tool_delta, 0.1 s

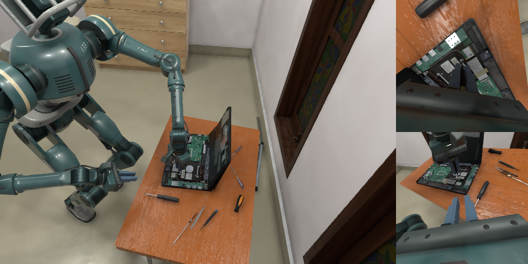R -219 935 654, 79 48 38, 43 1 -90, 14. L -36 999 759, 1 100 1, -60 0 80, 9. Base. Camera 1069, 4 71 70, 100 -5 0

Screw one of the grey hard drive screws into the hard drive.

R500500500 L500500502500500438491 B500500500
